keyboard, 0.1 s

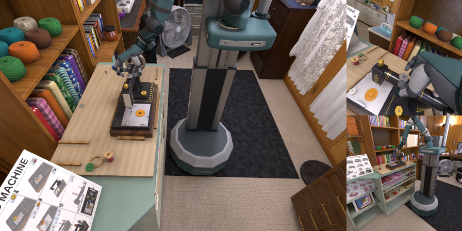R -180 511 661, -2 93 -36, -100 -3 0, 22, tips 16 21 106, 17 71 108, 6 44 71. Base. Camera 1606, 2 75 66, 100 -2 0

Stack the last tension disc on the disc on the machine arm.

> x1 middle 0 0 1
